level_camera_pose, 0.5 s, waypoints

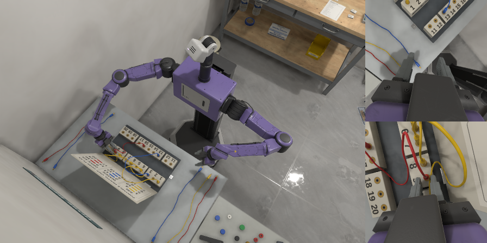R -419 1559 567, 42 84 -34, -62 0 -78, 21. L 103 1414 458, -52 85 8, -1 -9 100, 54. Base. Camera 2477, 1 90 44, 100 -1 0
R395890392542584466438500422021 L526853365448585508499491600054 B500500500

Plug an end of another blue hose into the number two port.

R388857400541585467436501423021 L530866361501597526451478584054
